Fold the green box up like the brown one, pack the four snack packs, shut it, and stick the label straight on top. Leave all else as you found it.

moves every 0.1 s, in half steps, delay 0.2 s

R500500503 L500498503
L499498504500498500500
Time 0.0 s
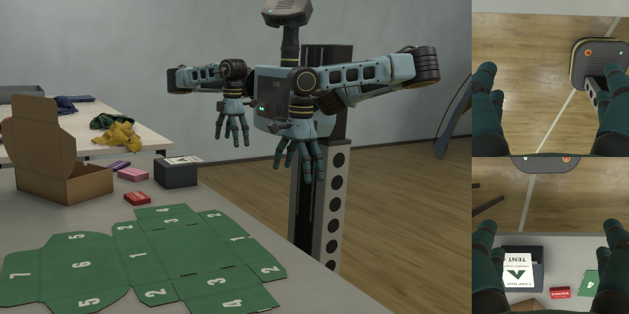C514 R498568593500600500548500412112t519434631i519566631m481566631r481434631e450527651 L539570509500600500452500588112t519566631i519434631m481434631r481566631e614506525

L495500506501492501500e498510493
L488504511507478504500e496524486
L476508519512462505500e490542475
L462510525516446506500e482558466
L448510534520432504500e472572456
L433506542523422501500e454578449
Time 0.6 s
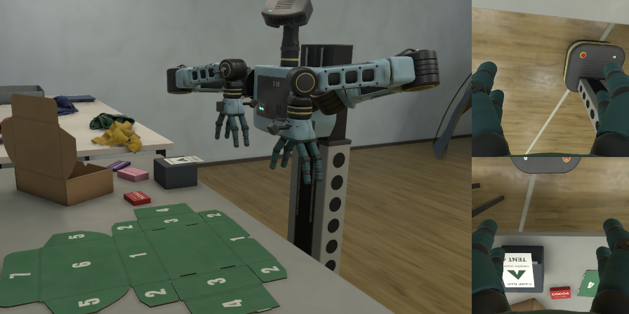C514 R498568593500600500548500412112t519434631i519566631m481566631r481434631e450527651 L538571510499600503444497582112t519566631i519434631m481434631r481566631e613509523

L422502552522416496500e434580442
L416496559521412489500e416572441
L412486564516412482500e397562444
L415478566509414478500
L419472564500416476500
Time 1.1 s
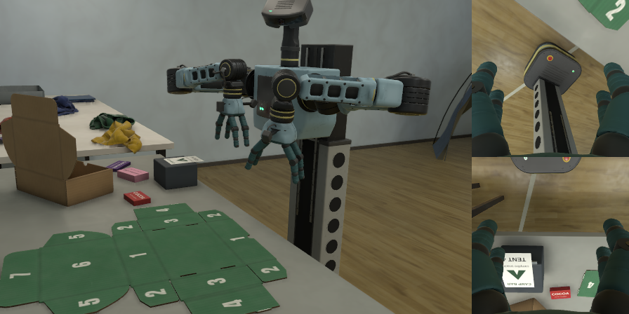C514 R498568593500600500548500412112t519434631i519566631m481566631r481434631e450527651 L524572518494599516410488541112t519566631i519434631m481434631r481566631e604524513

L426468560491420476500e377516466
L437466553484428478500
L450466544479436481500
L463470536478446486500
L473476524481458491500
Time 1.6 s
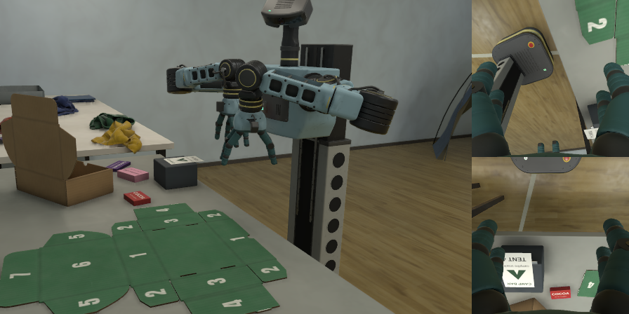C514 R498568593500600500548500412112t519434631i519566631m481566631r481434631e450527651 L508567530501599514401503486112t519566631i519434631m481434631r481566631e580531505

L483482517487472494500
hold
hold
hold
hold
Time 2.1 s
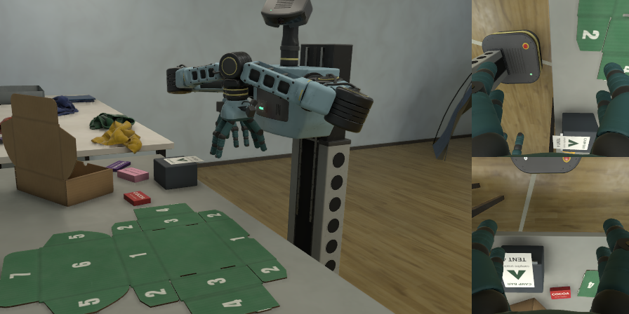C514 R498568593500600500548500412112t519434631i519566631m481566631r481434631e450527650 L503562535506600503409507458112t519566631i519434631m481434631r481566631e567530504

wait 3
L502498504
hold
L500498506499500501500
hold
L502498504
hold
hold
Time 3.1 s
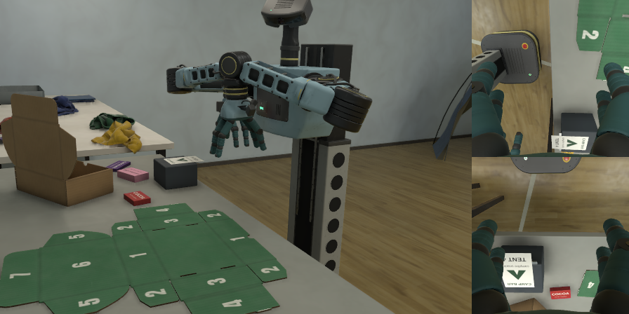C514 R498568593500600500548500412112t519434631i519566631m481566631r481434631e450527651 L503562535505600503410506458112t519566631i519434631m481434631r481566631e566530504

R501498501
R502500494494504498500
R504504480486512495500
R505508461472522489500
R505508443459532483500
R504504423447542475500
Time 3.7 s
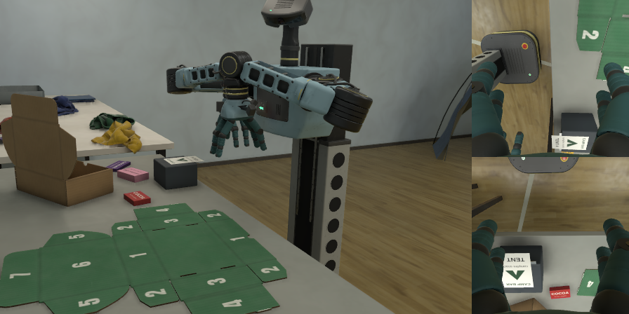C514 R498568592501600498546498411112t519434631i519566631m481566631r481434631e449527651 L503562535505600503410506458112t519566631i519434631m481434631r481566631e566530504

R500494406437550468500e489538536
R498480394427554459500e489546546
R493460387416556450500e491552553
R489436392407554442500e493562563
R486412407401546434500e497566570
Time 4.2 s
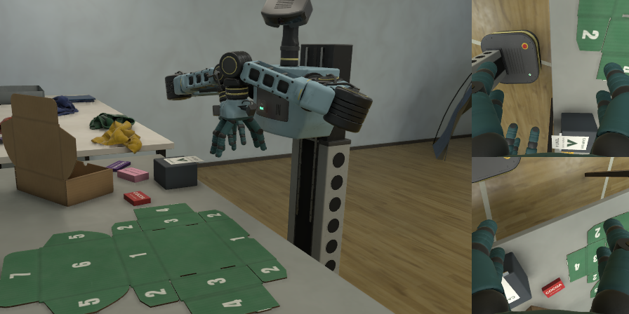C514 R499569575512592462517461410112t519434631i519566631m481566631r481434631e448534656 L503562535505600503410506458112t519566631i519434631m481434631r481566631e566530504

R489390431396534427500e499570582
R494374465395518426500e505572588
R504364504395500429500e510566591
R520364547400478438500e513554594
R539374585410456457500e514534590
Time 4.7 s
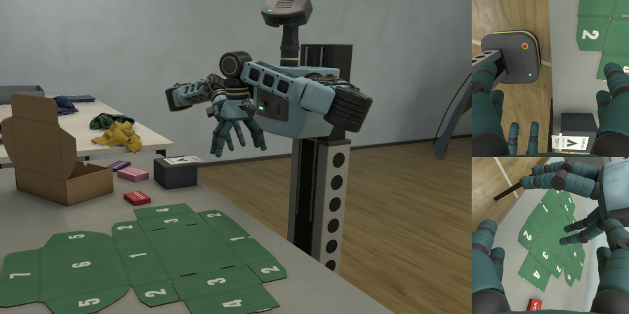C514 R497551555523540411465418454112t519434631i519566631m481566631r481434631e447546669 L503562535505600503410506458112t519566631i519434631m481434631r481566631e566530504

R558402618421436484500e510510586
R569442639439422515500e505482576
R571498649463412548500e499460571
R556562651494410580500e495436563
R515620644522420605500e495420560
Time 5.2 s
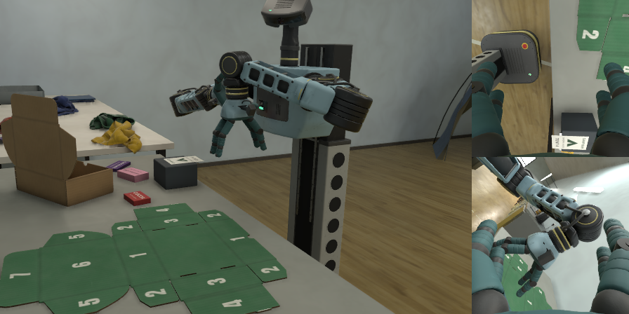C514 R504526570551477417448415493112t519434631i519566631m481566631r481434631e449551686 L503562535505600503410506458112t519566631i519434631m481434631r481566631e566530504

R454658633548440620500e499414555
R390668627567462626500e505412555
R335654624581488625500e512420550
R298622623587510619500e514428547
R282582625586530611500e517442541
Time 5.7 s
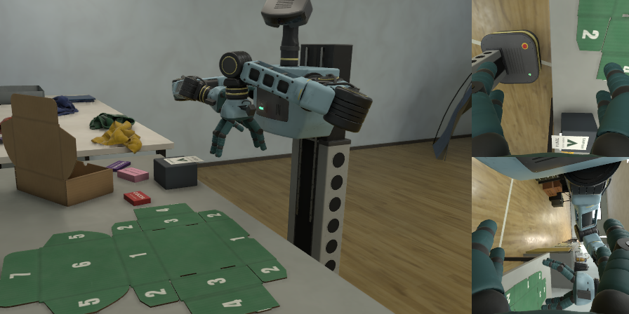C514 R506547599583531454518407469112t519434631i519566631m481566631r481434631e449537700 L503562535505600503410506458112t519566631i519434631m481434631r481566631e566530504

R287542624577542600500e518452537
R307510618566548588500e517458529
R338488608556548573500
R374478591543544557500
R409476569530534542500
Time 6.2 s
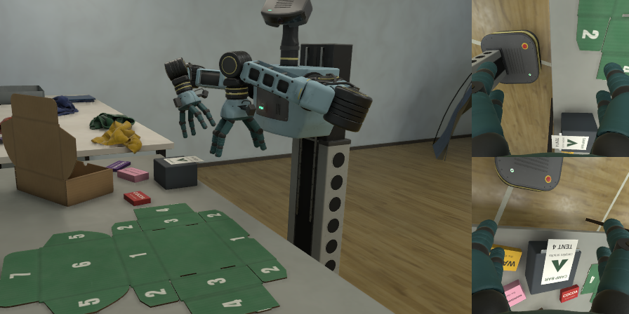C514 R465566624531594482557467424112t519434631i519566631m481566631r481434631e453526709 L503562535505600502410506458112t519566631i519434631m481434631r481566631e566530504

R445482544519522527500
R473490524
hold
hold
hold
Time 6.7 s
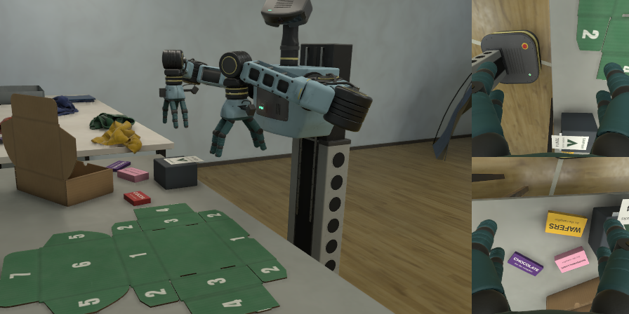C514 R446563637502600499543498410112t519434631i519566631m481566631r481434631e455522712 L503562535505600502410506458112t519566631i519434631m481434631r481566631e566530504

hold
hold
hold
R503498503
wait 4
B500503500
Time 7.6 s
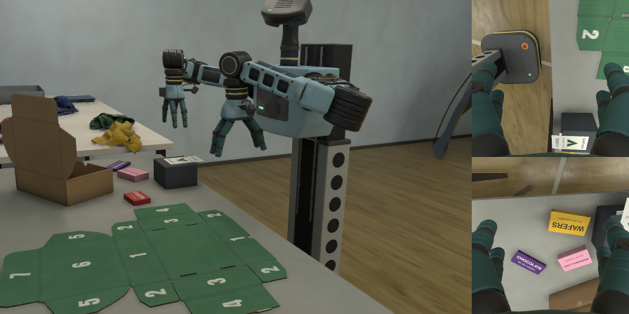C514 R446562638500600500542500409112t519434631i519566631m481566631r481434631e455522713 L503562535505600502410506458112t519566631i519434631m481434631r481566631e566530504

B501510500
B501520499
B502530499
R505498494501500501500 B502539499
B502546499
R504498498 B503553498
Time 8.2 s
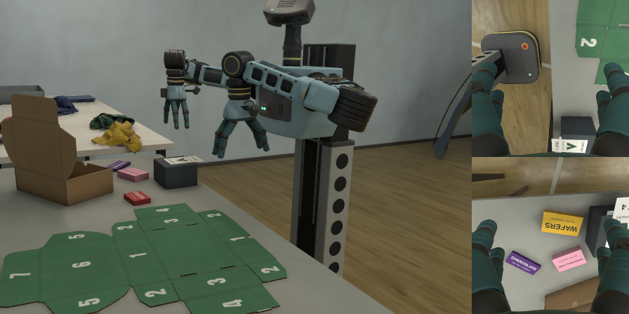C514 R449562632501600500542499409112t519434631i519566631m481566631r481434631e458522706 L505562529506600502409506458112t519566631i519434631m481434631r481566631e570530498

B503559498
B504564498
B504567498
B504569498
B503570498
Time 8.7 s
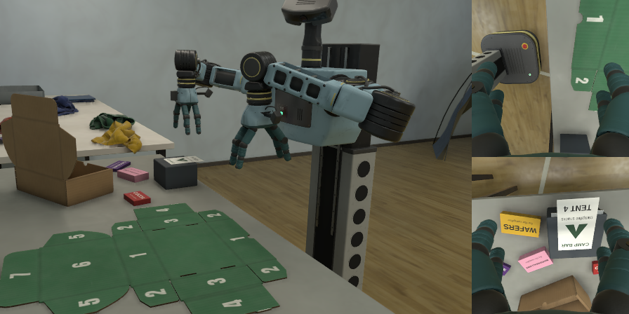C514 R462562607500600500542500409112t519434631i519566631m481566631r481434631e471522681 L517562504506600502409506459112t519566631i519434631m481434631r481566631e581530472

B503570498
B504568498
B504564498
B503559499
B503553499
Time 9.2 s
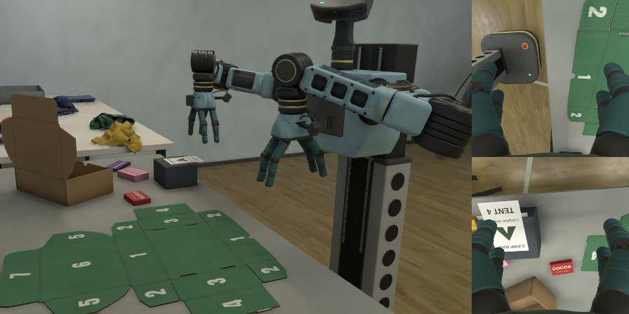C514 R478562574500600500541500409112t519434631i519566631m481566631r481434631e488522648 L533562470505600502409506459112t519566631i519434631m481434631r481566631e596530438

R500500506 B503546499
B502539498
B501530499
B501521499
B501511500
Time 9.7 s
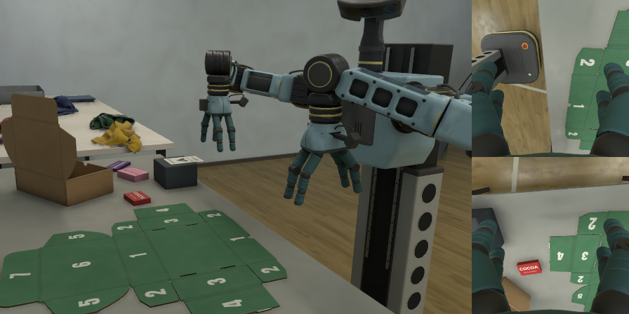C514 R489562550500600500541500409112t519434631i519566631m481566631r481434631e499522624 L543562446505600503409506460112t519566631i519434631m481434631r481566631e606530414

hold
hold
hold
hold
hold
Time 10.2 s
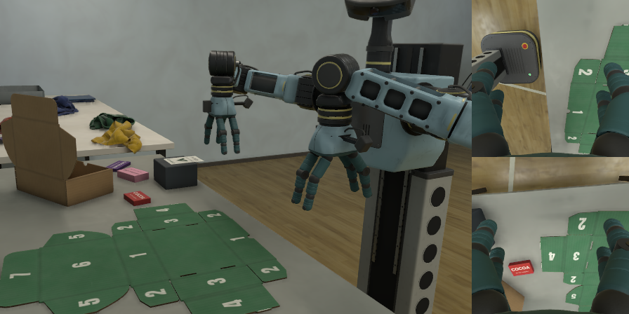C514 R491562545500600500540500409112t519434631i519566631m481566631r481434631e502522619 L545562441505600502409506460112t519566631i519434631m481434631r481566631e608530409

R466512481499500504500t500506500i500494500m500494500r500506500 L466516481t500495500i500505500m500505500r500495500
R430528465498500506500t500512500i500488500m500488500r500512500 L428532466
R401540452495500509500t500512500i500488500m500488500r500512500 L398546452t500495500i500505500m500505500r500495500
R389544444496500510500t500511500i500489500m500489500r500511500 L385552446t500496500i500505500m500505500r500495500
R387544443495502512500t500511500i500489500m500489500r500511500 L386554445t500495501i500508502m500508502r500492502
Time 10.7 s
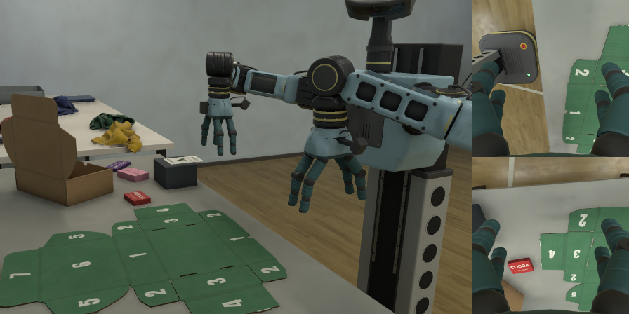C514 R487564543499600500541500409105t519440631i519561631m481561632r481439631e500522617 L541564439506600503409506460109t519562631i519437631m481437631r481563631e605531409

R389544444494502513500t500511500i500489500m500489500r500511500 L386554445t500498500i500502500m500502500r500498500
R389544444494502513500t500511500i500489500m500489500r500511500 L386554445497502503500t500494501i500509502m500509502r500491502
R389544444494500513500t500511500i500489500m500489500r500511500 L385552443t500501499i500498499m500498499r500502499
R387544443495500514500t500511500i500489500m500489500r500511500e478512422 L385552443i500498499m500498499r500502499
R387544443495500514500t500511500i500489500m500489500r500511500e482510418 L386554445
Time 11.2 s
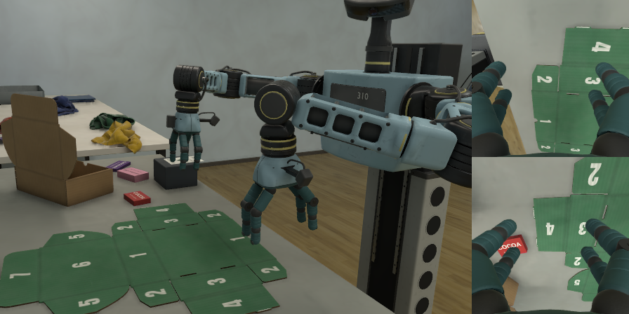C514 R464573532493600497540500408071t519457631i519545632m481545632r481455631e494525605 L518575428507600503409507460097t519557632i519444632m481444632r481556632e589535414

R387544443495500514500t500512500i500488500m500489500r500512500 L395562450t500501500
R389544444494500513500t500512500i500488500m500488500r500512500 L408572456
R398554450494502513500t500506500i500489500m500488500r500512500 L439588470
R411566456494502513500t500505499i500494499m500494499r500506499 L466596484497500503500
R440582468 L490574494
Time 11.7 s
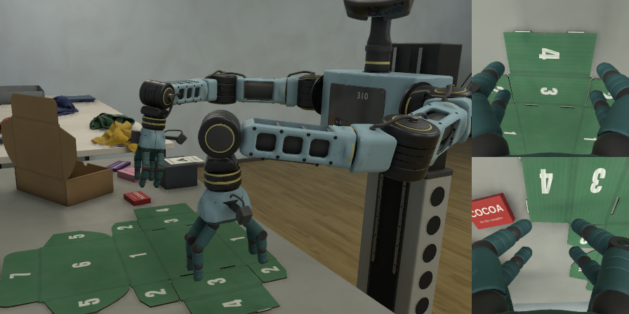C514 R441582520486599494540500408039t519474632i519529632m481529632r481471632e491528588 L496587417507600504408508461100t519558631i519442631m481442631r481558631e568535426

R471590482496500510500t500506499i500493498m500494498r500506498 L499542499
R491570492t500499500i500499500m500499500r500501500
R499540499t500502499i500495499m500495499r500505499
Rt500498501i500501501m500500501r500499501 L503500503
R501504501
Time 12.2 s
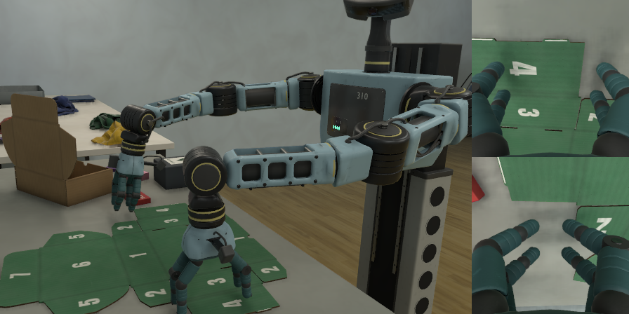C514 R429597514481598492539500408023t519481631i519520630m481521630r481480630e491535576 L491600415506600503408507461100t519558631i519442631m481442631r481558631e562539433

Rt500499501
Rm500501500
hold
hold
hold
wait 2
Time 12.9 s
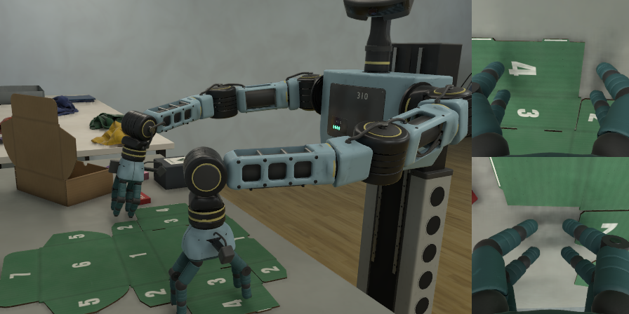C514 R429599514479597491539500408026t519479631i519521631m481521631r481479631e491536576 L491600415506600503408506461100t519558631i519442631m481442631r481558631e563539433

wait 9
R501506501 L504506501
R501514501 L504514501
R501520501 L504520501
R504520501 L503520503
R503516503 L503514503
hold
hold
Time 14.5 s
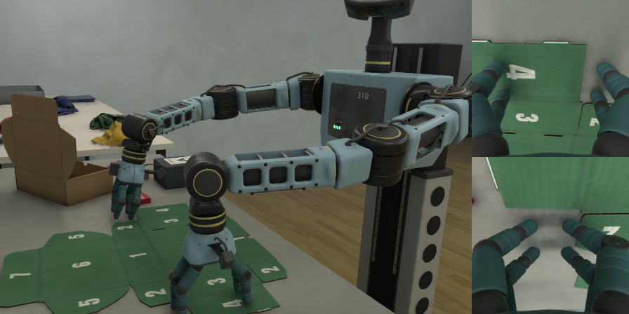C514 R429601514479597491539500408026t518479631i519521631m481521631r481479631e491537575 L491602415505600502408505461100t519558631i519442631m481442631r481558631e562540433

R500516500
hold
hold
hold
R508508497 L505504510
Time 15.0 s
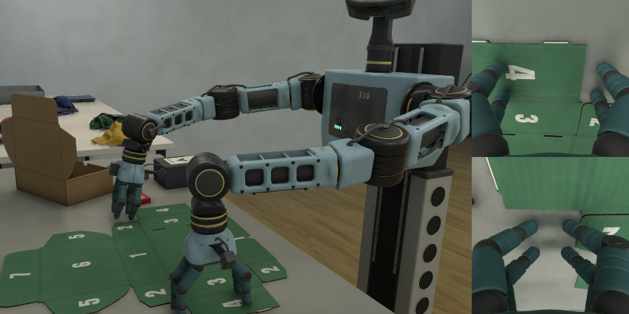C514 R429601514479597491539500408025t518479631i519521631m481521631r481479631e491537574 L491602415504600502408504461100t519558631i519442631m481442631r481558631e562541433

R515502495t501500500i500501501 L511500518
R522502496501498496500 L519500524
R528502501504498490500 L529500528503500497500
R540504512509498481500i500503501 L547500531503498497500r500498501
R552504522513498474500i500504501 L565500536t500497501
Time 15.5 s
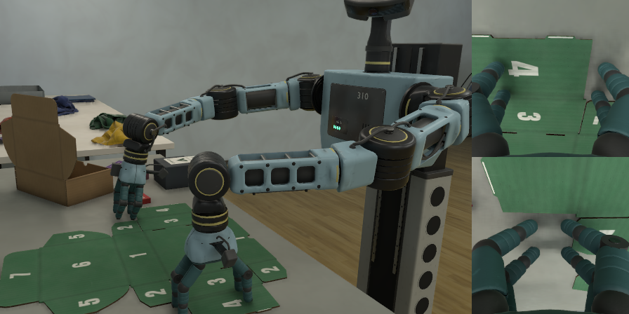C514 R431601513481598492540500408024t519479631i519519631m481521631r481479631e491537575 L492602417504600502408504460102t519560631i519442631m481442631r481560631e565541431

R567506530512496471500t501500501 L585500543503496497500r500497501
R577504536511496475500t500500501i500504501 L598500549503496497500r500496501
R586504541507496483500 L607500554503496497500
R592502544504496490500t499500500 L611500556503496497500
R593502545502496494500 L613502557503496497500
